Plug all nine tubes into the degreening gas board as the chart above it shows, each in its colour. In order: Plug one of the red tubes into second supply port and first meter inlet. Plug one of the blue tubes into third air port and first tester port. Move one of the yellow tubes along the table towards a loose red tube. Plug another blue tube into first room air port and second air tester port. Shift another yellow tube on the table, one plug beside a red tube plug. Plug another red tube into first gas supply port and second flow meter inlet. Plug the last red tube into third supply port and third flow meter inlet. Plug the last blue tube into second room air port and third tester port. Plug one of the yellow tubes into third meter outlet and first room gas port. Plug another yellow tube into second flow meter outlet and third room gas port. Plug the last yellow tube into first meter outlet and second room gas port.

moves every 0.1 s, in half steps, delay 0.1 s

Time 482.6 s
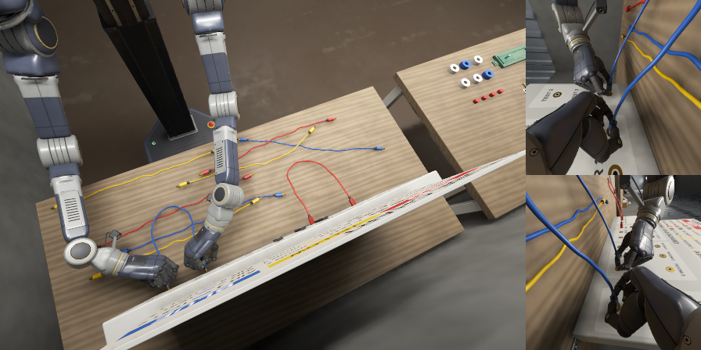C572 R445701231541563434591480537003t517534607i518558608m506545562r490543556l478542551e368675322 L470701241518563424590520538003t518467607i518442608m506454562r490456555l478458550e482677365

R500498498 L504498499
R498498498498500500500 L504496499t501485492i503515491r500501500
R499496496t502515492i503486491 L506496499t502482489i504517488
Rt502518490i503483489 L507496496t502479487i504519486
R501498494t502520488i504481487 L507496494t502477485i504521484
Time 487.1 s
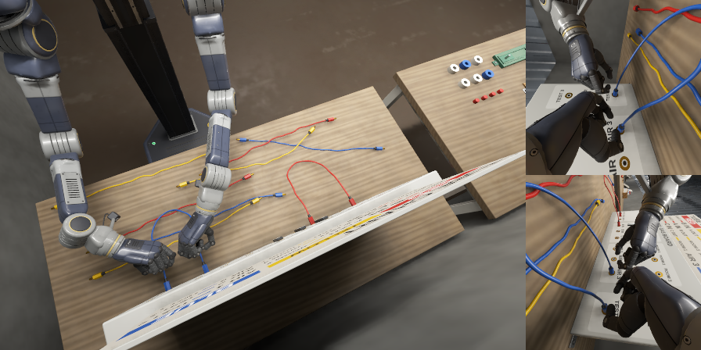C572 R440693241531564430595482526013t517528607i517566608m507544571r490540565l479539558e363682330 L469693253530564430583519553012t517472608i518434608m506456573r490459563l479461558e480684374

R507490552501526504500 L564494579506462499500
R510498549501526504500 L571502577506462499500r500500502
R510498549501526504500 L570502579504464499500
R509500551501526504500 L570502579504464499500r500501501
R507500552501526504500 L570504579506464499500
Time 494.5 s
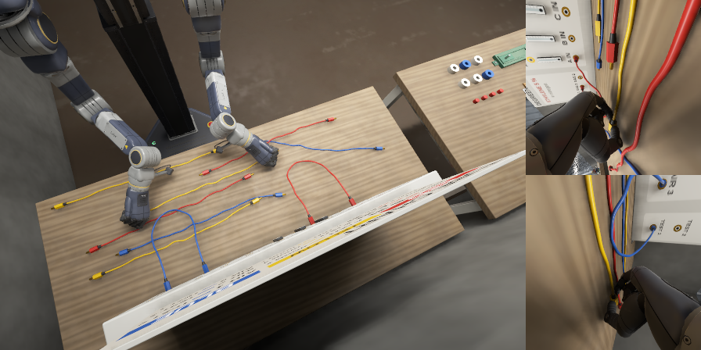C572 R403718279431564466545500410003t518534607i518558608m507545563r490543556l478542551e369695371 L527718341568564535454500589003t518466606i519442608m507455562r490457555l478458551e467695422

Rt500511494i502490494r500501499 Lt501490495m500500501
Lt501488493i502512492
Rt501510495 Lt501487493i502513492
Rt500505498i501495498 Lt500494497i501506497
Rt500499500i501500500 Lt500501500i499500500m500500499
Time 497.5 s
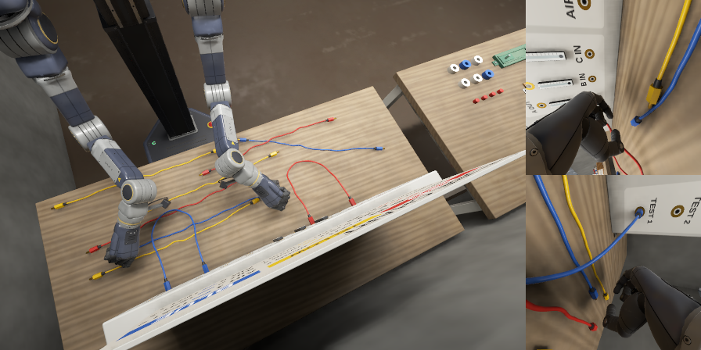C572 R403706253428565474534500406011t517528607i518566607m506543574r490540566l478539560e377690344 L533706300572564527465500594012t517472606i518434608m507456574r490460566l479461559e475690385

hold
hold
hold
R498498502
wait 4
R500510500502500502500 L497510505504514499500
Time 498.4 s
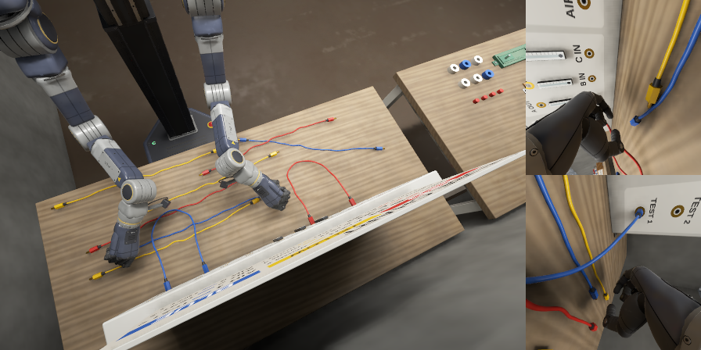C572 R403706252428565474534500406011t517528607i518566607m506543574r490540566l478539560e376690344 L533706300572564527465500594012t517472606i518434608m507456574r490460566l479461559e475690385

R500522500507500503500 L495522507508526500500
R502530500507500505500 L493530508509530502500
R502532500507498503500 L493532506507530503500
R500534502504498501500 L497536505504522501500
R498536502t500504500i500496501 L498536502502512502500t500497500i500505500
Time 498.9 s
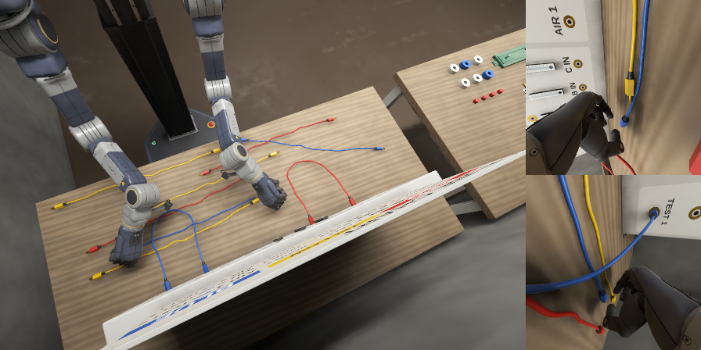C572 R403713252427564477535506406011t517528607i518566607m506543574r490540566l478539560e377689343 L532713300576564515486494599012t517472606i518434608m507456574r490460566l479461559e474693393

R500524502t500505500 L498524502t500496500
R500508500500500500500i500495500 L498510502i501506500
R498506502i501494499 Lt500497500i501506500
Rt500502500i501494499 L498506502t500498500
R499506504i501494499 Lt500498500i500503500
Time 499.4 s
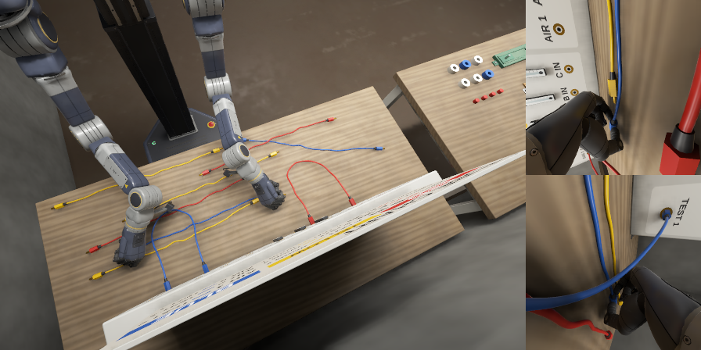C572 R403717252427564477535506406005t517533607i518563609m506543574r490540566l478539560e377689343 L532718300576564511491493599006t517469606i518440608m507456574r490460566l479461559e474693395

Rt500500499i500498499 Lt501495497i501507496m500500499r500500499l500500499
Rt501506496i502491495m500500499r500500499l501500499 Lt502487492i503514491m500500497r500500497l500500498
Rt502514492i504483490m500500497r500500497l501500497 Lt503481488i505519486l501500497
Rt503519488i505478486 Li504519487m500500497r500500497
Rm500500497r500500497 Lt503479488i505521487m500500497r500500497l501499497
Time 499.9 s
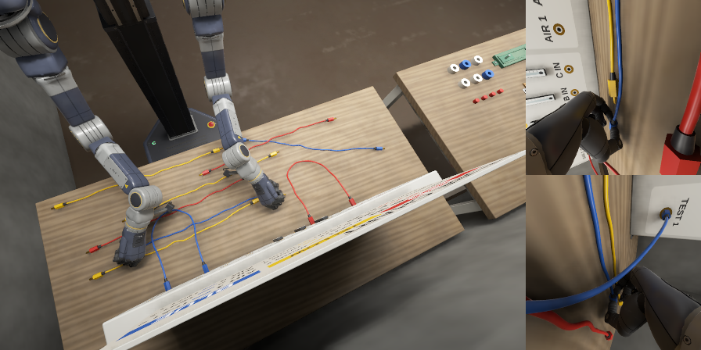C572 R403717252427564477535506406003t518534606i518561608m506543573r490540565l479539559e377689343 L532718300576564511491493599004t517468606i518441608m507456572r490460564l479461557e474693395

R496504509t503522486i506476484m500500497r500500497l501500497 L497502507t503476485i505524484m500500497r500500497
R491486526502496502500t503525483i506474481m500500497 L488484523500502500500t503474482i506526480m500500497r500500497l500500498
R484466548502492502500t503526482i506474480m500500497r500500497 L478464543500506500500t504472480i507527479m500500497r500500497l500500498
R476452570500486500500t502526481i506474480m500500497r500500497l500500498 L467448564500510500500t502473480i506525480m500500497l500500498
R470448588500482500500m500500497l500500498 L456448583500514500500t502476484i505521484m500500497r500499497l500499498
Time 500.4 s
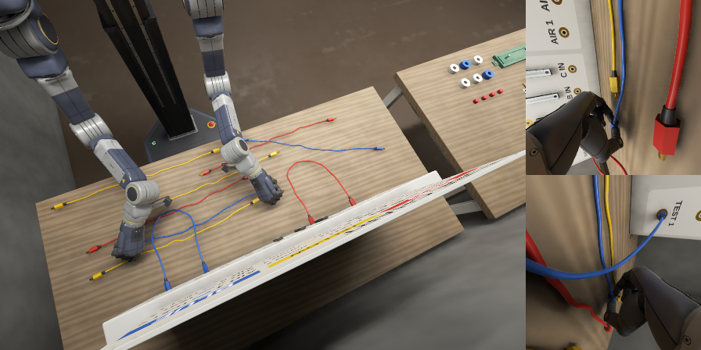C572 R402714257427564475538507408002t519535607i518559608m506543568r490540561l480539555e375692349 L530714305576564510493493600003t519467607i519443608m507456567r491460560l479461554e473694400

R465452595500478500500 L453454590498518500500t501475483i505523483m500500497l500499498
R468454593500474500500t502526480m500500497r500501498l500501498 L455456585498520500500t502473480i506525480
R482448569500470500500 L458454562500524500500t502472478i507526479m500499498r499499499l500499499
R497442542500466500500 L462450533500528502500
R510440510500462498500m500501499r499501499l500501499 L471452496500528502500i506526479r499498499l500499500
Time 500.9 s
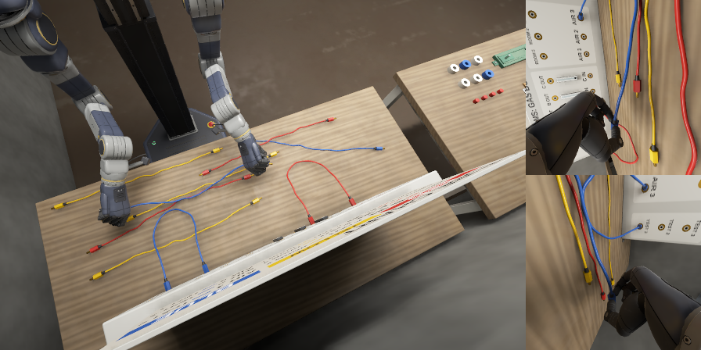C572 R395700279436564459558506419001t520535607i518559609m506543564r491541557l479540552e369695377 L517701326576564494512494599002t520467607i518443609m507456563r490459557l479459551e467695422

R522440487500462498500 L477454470500528500500
R527440474500462500500 L481454457498530500500t501474480i506525480l500499500
R531440471500462498500i506474479m500501499r500502499l500501500 L482454455498530502500t500477484i505522484m500499499r500499499l500499499
R531440473500462498500 L482454455498528502500t499481487i504519488m500499498r500499498l500499498
R531442471500462498500 L482458455498528500500t498484489i503516490l500500499
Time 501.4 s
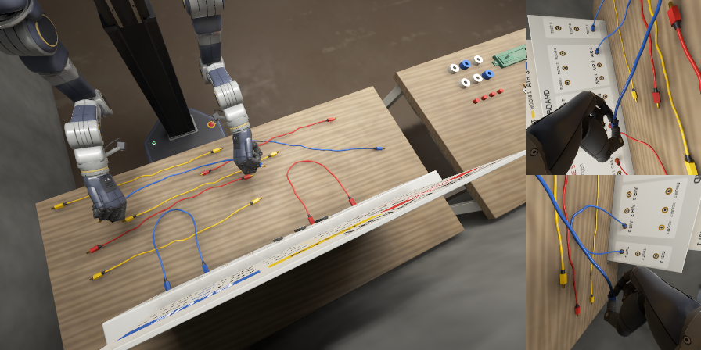C572 R401684275456565438584505445002t520535607i518560609m506545563r490542556l478541551e370695370 L511688317571565473540495592003t520466608i518443609m507455563r490457556l478458551e469695414

R535452470500462498500e492486422 L481468451498530500500t498486490i503514491r500499499
R536462468500462498500 L479480449498530502500t499486491i503515491m500501501r500500501
R540474467500462498500 L478494445498530502500t500485490i503516490l501500501
R544486466499462496500 L477504441498530500500
R547496463499462496500 L475516440498530500500t500486491i503515491
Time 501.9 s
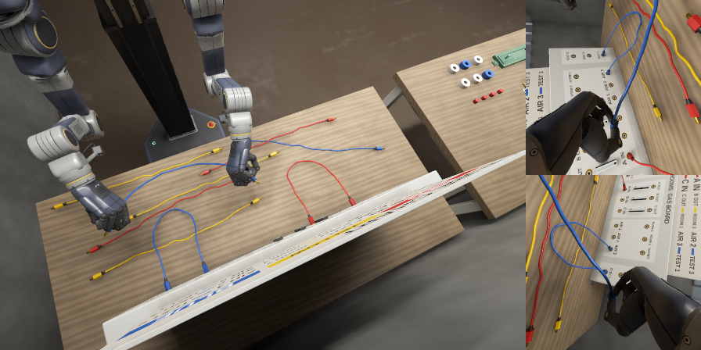C572 R412672266482565426598504479002t520535607i518560609m506545562r490543556l478542551e368692350 L505681302560565453564497577003t518467607i518442609m507455562r490457555l478458550e474694399

R549502461500462498500 L475524438498530502500
R549506461500462498500 L474530436498528502500t500484491i503516490
R551508461499462496500 L476532434496528501500t501482488i504518487
R553514452499464496500 L480536425496530501500t501479486i504521485
R555522441500466498500 L489542419498528500500t502477484i504523483
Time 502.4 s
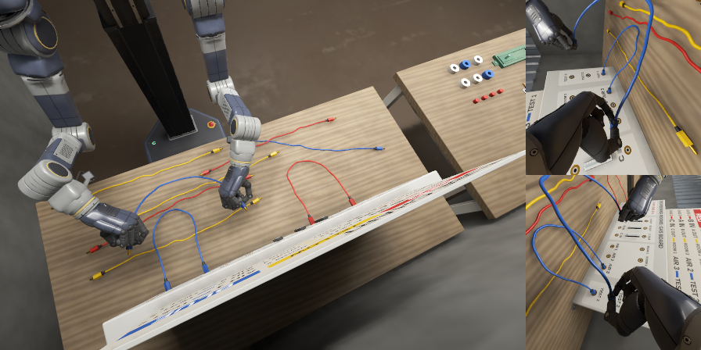C572 R427673254511565425599502515002t520535607i518560609m506545562r490543556l478542551e367686336 L497688283544565438583498556003t517466607i519442609m507455562r490457556l478458551e478691389

R551532434500472498500 L503546416498522500500t503474482i505525480
R545536431500480498500 L514546421498516500500t504472479i506527477
R533532444500488500500 L516536439498510500500
R523524463498492500500 L514524458498506500500
R513512485 L508512482
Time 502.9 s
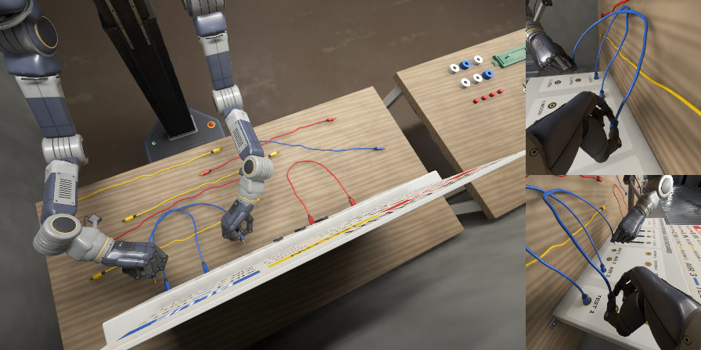C572 R441681236528565429593500537002t520535607i518560609m506545562r490543556l478542551e371676322 L497700260531564430592499540002t517466607i519442609m507455562r490457556l478458551e484684375

Rt502524482i506475481 L502502498500500500500t504474481i506526479
Rt501521485i505478484m500500499r500501499l500501499 Lt503477483i505524481
R498498502t500517489i504481488m500501498r500501498l500501498 Lt502481487i504521485m500499499r500499499l500500499
Rt499512492i503485491 Lt502485490i503517489
Ri503486491m501500500r499500500 Lt502487491i503515490
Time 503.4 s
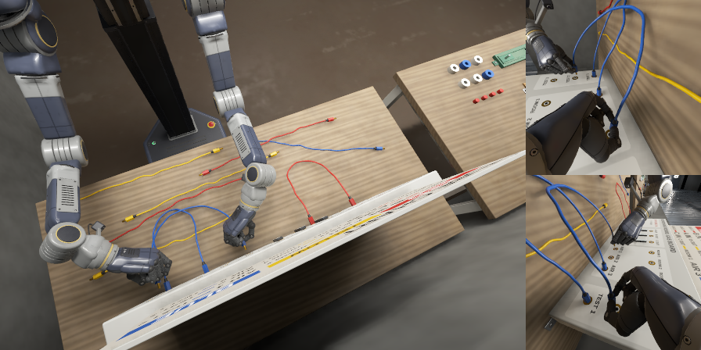C572 R442683234529564429592501539002t519535607i518559609m506545561r490544555l478543550e372675321 L498702258530564430592499539002t517466607i519442609m507455562r490457556l478458550e485682373

Rm500499501l500499501 Lt502487492
Lm500501501r500501500l500500501
hold
hold
R501498504
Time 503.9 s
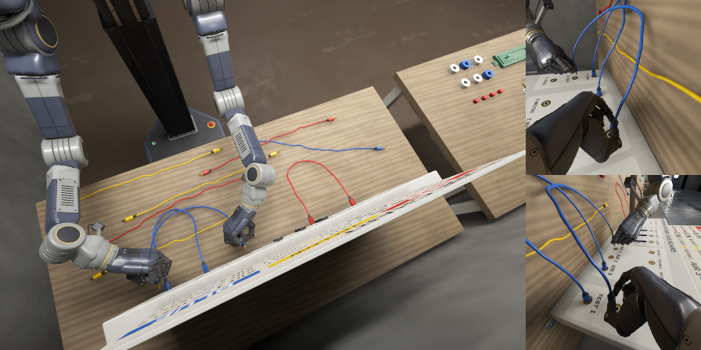C572 R442683234529564429592501539002t519535606i519559608m506545561r489544555l477542550e372675321 L498702258530564430592499539003t517467607i518442609m507455562r490457555l478458550e485682373

hold
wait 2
R505490495 L503492495
R510482490 L504488491
R509486492 L503492493
R504496497 L502498498
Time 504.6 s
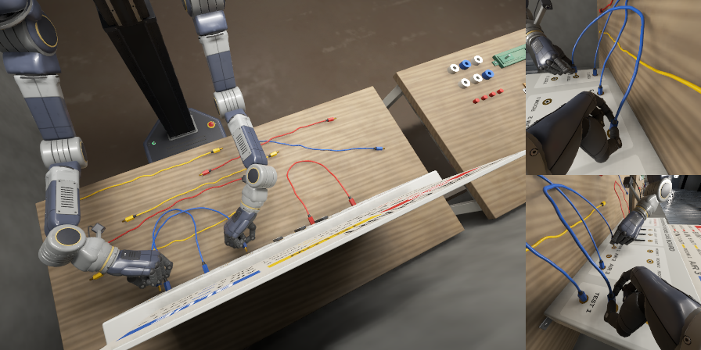C572 R444681232529564429592501539002t519535606i519559608m506545561r489544555l477542550e373673319 L499700256530564430592499539003t517467607i518442609m507455562r490457555l478458550e485681371

R500498500
hold
hold
R498498502
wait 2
R502498498 L502498498
R503498493 L503498493
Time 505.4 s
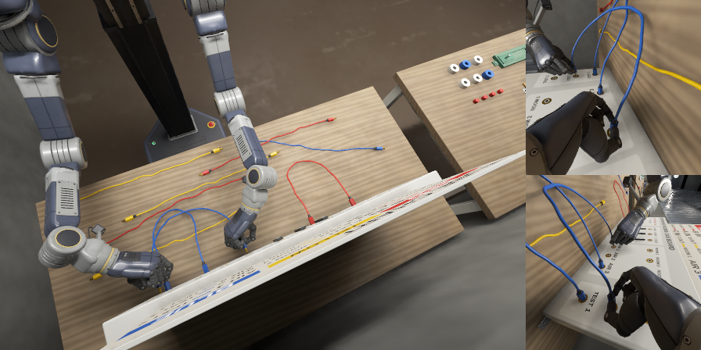C572 R444681232529564429592501539002t519535606i519559608m506545561r489544555l477542550e373673319 L499701256530564430592499539003t517467607i518442609m507455562r490457555l478458550e486681371

R503496493t501512493i502486492m500500501 L502498491
R501498496 L501498496
R500500498 L500496500
R500498498 L502496500
R499498496t501516491i503484490 L504496499
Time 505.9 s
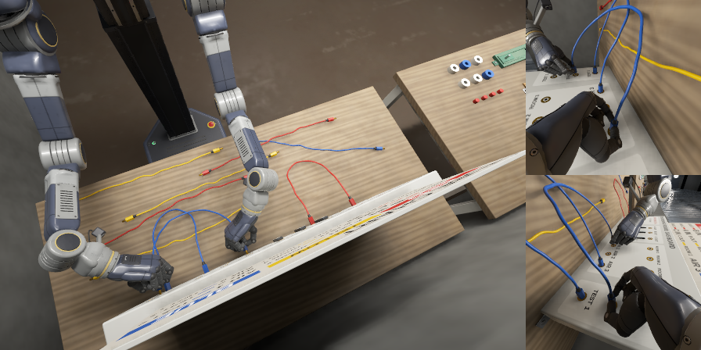C572 R445681230529564429592501539002t519534606i518559608m506545562r489544555l477542550e374671317 L500700254530564430592499539003t517467607i518442609m507455562r490457555l478458550e486679369

R497500496t502518489i504482488 L504496499
R499500494t502521487i504480486 L504496497t502483490i504517489r500500501
R499500494t502523484i504477483 L505496497t502480488i504520487
R500500492t502526482i505476481 L507496494t502478486i505522484
R500500490t503527481i506475480 L509498492t503475483i506524481
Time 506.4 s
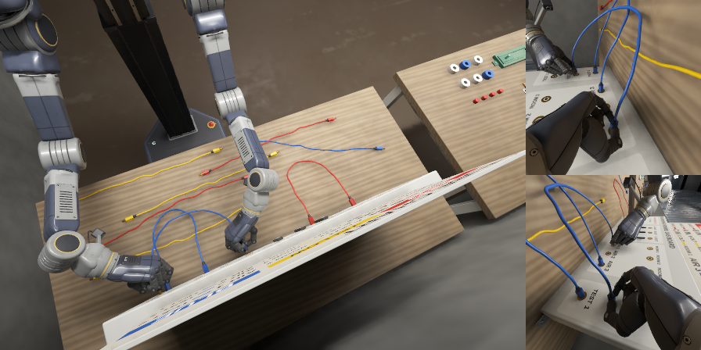C572 R445681230530564430592501539002t519534606i519559608m506545562r489544555l477542550e374671317 L500700254530565430592499539003t518467607i519443609m507455562r490457556l478458551e486679368

R499500488 L509498492t503473481i506526479
R501500487 L509498492t503472480i506526478
L509498494
R498500492 L507496494
hold
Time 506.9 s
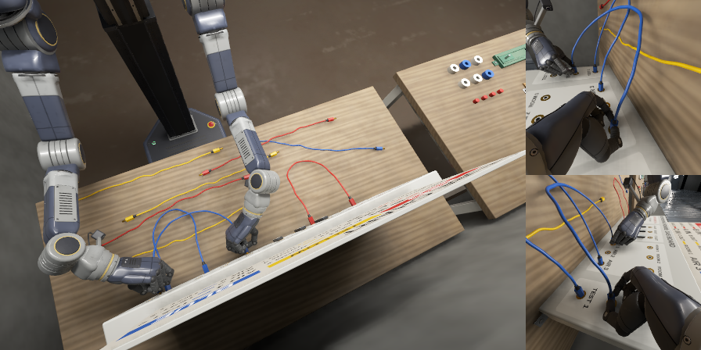C572 R445680229530564430592501539002t521535607i518559607m506545562r489544555l477542550e375670316 L500700253530565430592499538003t518466607i519442609m507455562r490457556l478458551e487678367

R498502492
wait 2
R499500494t500524484i505478485 L505498497t502476484i505524482
R500500498t500511494i502490495 L504498499t501489494i502512494
R500500500t500499500i500500501 L502498500t500501500i500499500
R500500502t500498500i500502500 L500498502t500502500i500498500
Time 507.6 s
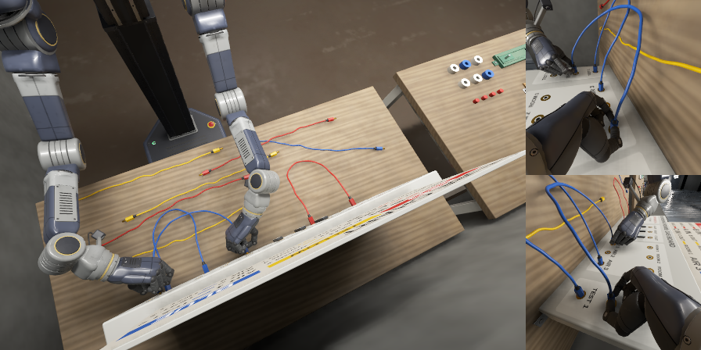C572 R445680229530564429592501539002t521534607i518559608m506545562r489544555l477542550e375670316 L500700253530564430592499539003t518466607i519442609m507455562r490457556l478458551e487678367

R501498504t500497500i499503500 L499498504t500504501i500497500
R498500509t496502499i500499500m500499512r501497511l502497509 L498500509t499497499i500503499m499501512r500503510l501503509
R493508524t497506498i501495499m500499510r501497509l502497508 L492504522t499494497i500506497m499501511r500503509l501503508
R487514535t497509496i501492497m500499505r500498505l501499504 L488508531t500491496i501509496m500501505r500501504l501502504
R491510526t500505498i501495498m500500497r500500497l501501498 L493506524t501495498i501505497m500500497r500500497l501499498
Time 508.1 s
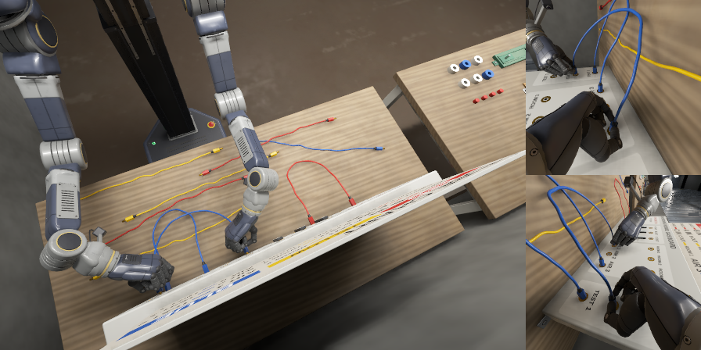C572 R444682231529564429592501539002t518534607i518559608m506544572r490541564l479539558e374672318 L500701255530564430592499539003t517467607i518442609m506457572r490460564l478461558e486680370

R498502509i500496498m500500497r500500497 L498502509m500500497r500500497
R502498498m500500497r500500497l500501498 L502500500i500502499m500500497r500500497l501499498
R502498498m500500497r500501498l500501498 L502498498t500498499m500500497l500500498
R501496496 L505496495
R504494491t499503499i500498499m500501498r500501498l500501498 L506494491t500497499i501503499m500499498r500499498l500500498
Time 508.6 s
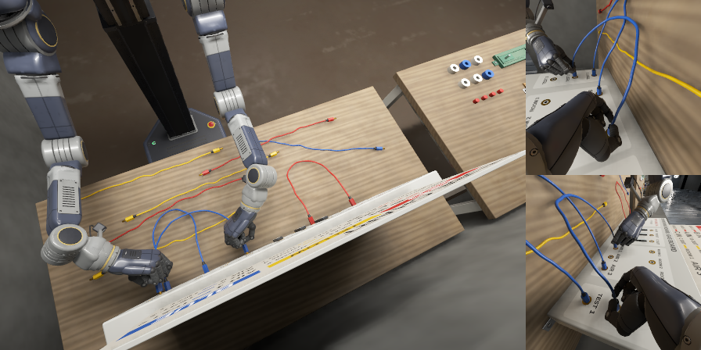C572 R443683233529565429592501539000t518537605i519556607m506544566r490541559l479541554e373674320 L499701257530564430592499539000t518464605i519445607m506457566r490459560l479459554e485681372

R505494485i501497499m500501498r500501498 L511494485t500496499i501504498m500499498l500499498
R504498481t500504498i501496498l500501498 L515494483t500495499i501505498r500499498
R505496474t499505499i501495498m500501498r500501498 L520492477t500495498i501506497m500499498r499499498
R508498468i501494498 L523492473t500494498l500499499
R509498463t499506498 L526492468i501507497r499499499
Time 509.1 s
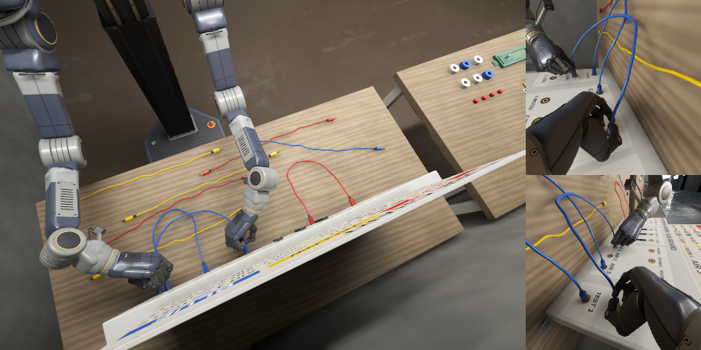C572 R444682232530565430592501540000t520538604i519557606m506545564r490542557l478542551e374672318 L500701255529565430593499538000t519463604i520445606m506455564r490458557l478459552e487679369

R508498460498502498500 L529492463i500507498r500499499
R508498460
R506498462 L527488472
hold
L529486471
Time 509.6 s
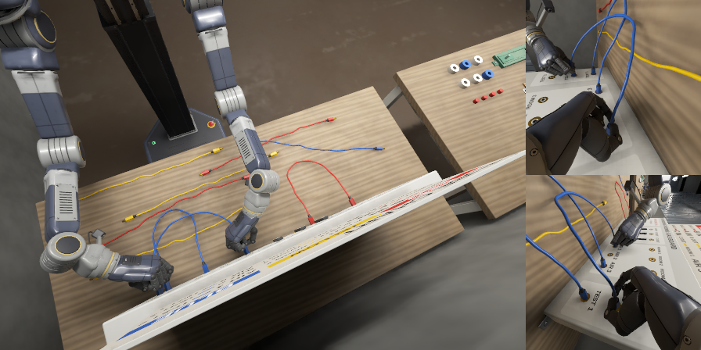C572 R444683230531565430591500541000t521538603i520557605m506545563r490543556l478542551e375670316 L500702254528566430593499537000t520463604i519445605m506455563r490457556l478458551e487677367

R506496470 L527488474
R503500487 L514494487
R500502502t498505499 L500500502i501506499
R501502506t498502500i500498500m500499502r500500502l500499501 L497502505t499498500i500502500m500500502r500501502l501501501
R500496510t498495503i499505501m500500506r500498506l500499502 L495498507t499505503i499495501m500501503r500502506l501502505
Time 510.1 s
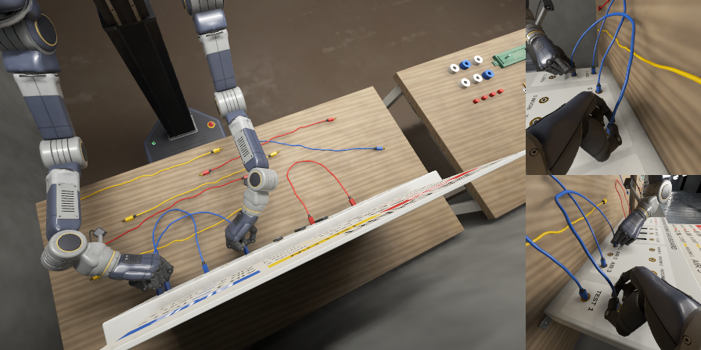C572 R444683230530564429592500539000t519538604i520555606m506545563r490543556l478542551e374672318 L500702254530564429592499539000t518463604i519446606m506455563r490457556l478458551e486679369

R492474528500510500500t498491502i498510501m500498508r500498505l501498507 L487476527500490500500t499509503i498489501m500501509
R481452547500518500500t498490502i497511501m500499509r500498507l501498507 L479452547500482500500t499510503i498489501m500501506r500501507e473530534
R466446550500526500500i498506501m500500505 L479446557500472500500t499506501i499493501
R459456539500530500500t499497500m500500503r500500504 L487454556500466500500t500502499m500500502r500501503l500500502
R457476519500532500500l500500501 L498474541500464500500m500500504r500500502
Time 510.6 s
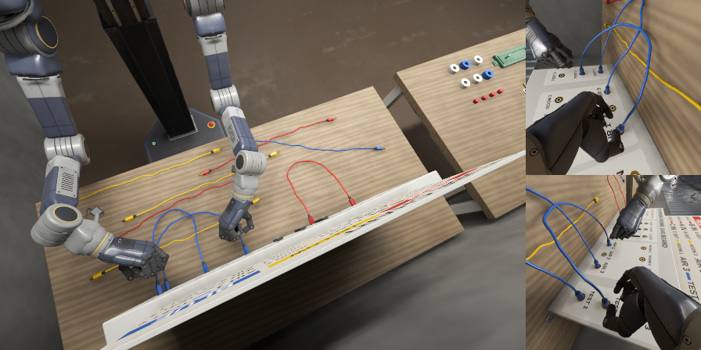C572 R438674239519564425597500525012t517528607i517566608m506544573r490540565l479539559e371677324 L497693264541564435585499553012t517472608i517434608m506456570r490459565l479460556e481685377

R460492502500534500500 L508492527500462500500
R460502494500534500500t501500500 L511500522500462500500l500500501
R460506494500532500500 L511498524500464500500
R458510497500532500500 L510498527500464500500l500501501
R459514498500532500500 L510500527500464500500
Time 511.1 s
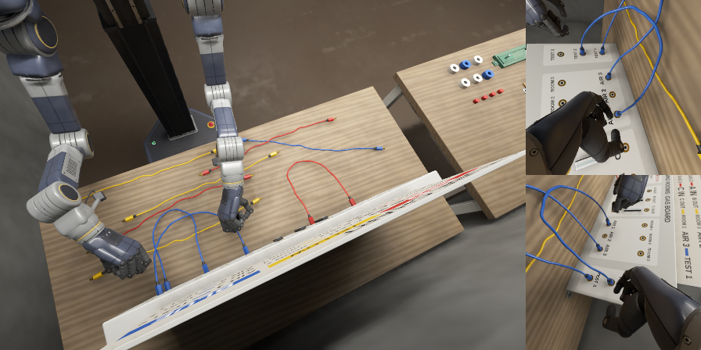C572 R426673239495564423600500493012t518527606i517566608m506543574r490540566l479539559e370682330 L500691273561564454561500579012t517472606i517434608m506456574r490459566l478460558e475689384

R459520498500532500500 L509500525500464500500
R458528497500534502500 L511500524500462500500l501500501
R460534494500534502500 L511500524500462500500
R460536496500532500500 L511502524500464500500
R458536497500532500500 L511502524500464500500
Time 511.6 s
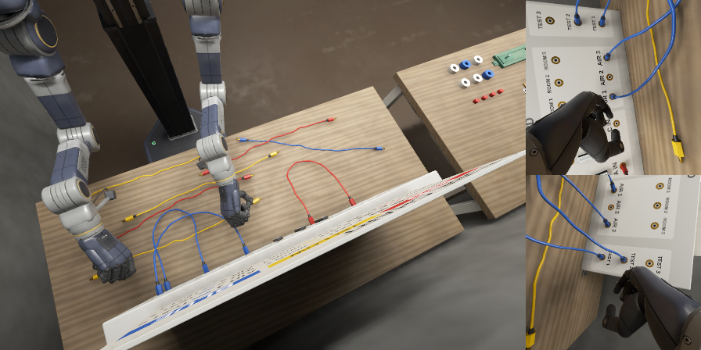C572 R413681238471565429593500462012t518527606i517566608m506543574r490540566l479539559e371687337 L503692280573565477530500595012t517472606i517434608m506456574r490459566l479461559e471690385

R458532497498534500500 L509502525500462500500
R458528497498534500500 L509502525500462498500
R458526497500532500500 L511504524500464498500
R458522497500532500500 L511506522500464500500
R458522497500532502500 L511506524500464500500
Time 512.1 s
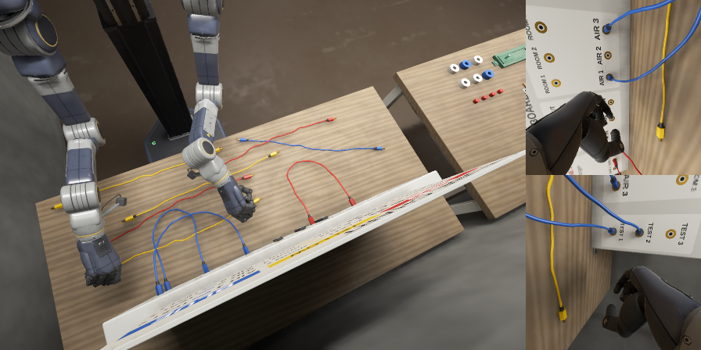C572 R401690237451565442576500435012t518527606i517566608m506543574r490540566l479539559e373689343 L506693287577564504495500600012t517472606i517434608m506456574r490459566l479461560e468689383

R458522497500534502500 L511508524500464500500
R460524496500534500500 L511514524500464500500
R466538495500530500500 L513530522500464500500
R470550494500528500500 L516544517500468500500
R479552496500522500500 L515548511500476500500
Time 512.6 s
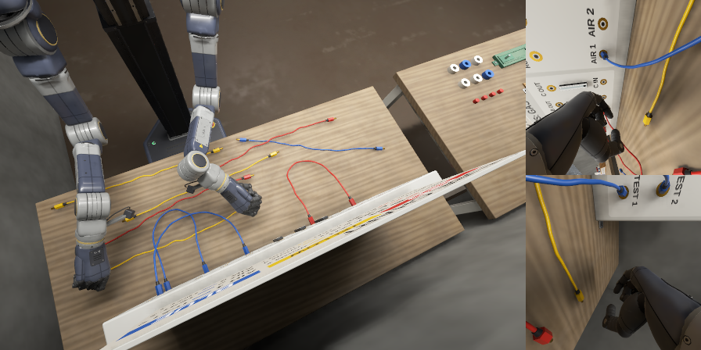C572 R389699236435565460553500415012t518527606i517566608m506543574r490540566l479539559e374689343 L509699294571564530461500592012t517472606i517434608m506456574r490459566l479461560e466687378

R487542497498516500500 L512542508500482500500
R494524501 L508524507
R500506502500502500500
hold
R500496502
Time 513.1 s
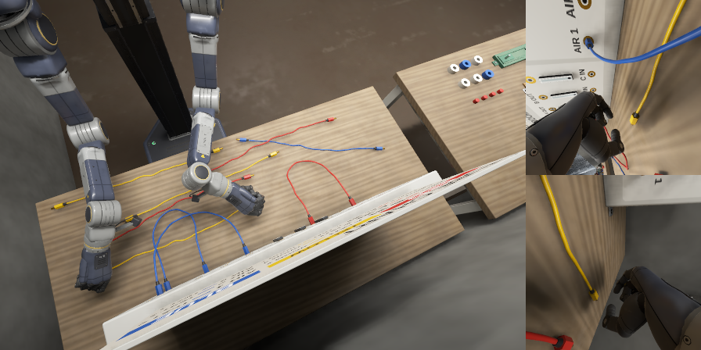C572 R387706235431565466544500410012t518527606i517566608m506543574r490540566l479539559e375689343 L511706296567564537452500587012t517472606i517434608m506456574r490459566l479461560e466686377

hold
hold
R500526502505496503500 L498528498505500503500
R500550502511492506500 L495554497511500506500
R498552502509494506500 L498554498509498506500
R500538502503496504500t500504500i501496500 L498540500t500496500i501505500
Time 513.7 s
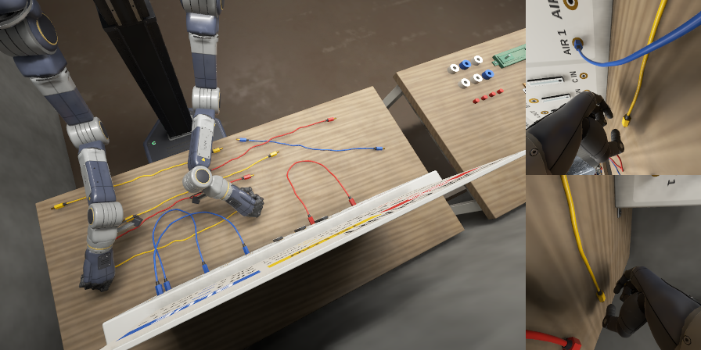C572 R387712235431564467546505412012t518527606i517566608m506543574r490540566l479539559e375689343 L511712295566564540452495587012t517472606i517434608m506456574r490459566l479461560e466686376

R501522504t500505500i501495500 L498522502t500495500
R499506504i501495500 L498508502500502500500i501505500
R499504504t500503500i501495500 L500504502i500505500
Ri501495500 L500506502i500505500
R498504502502500500500 Li501505500
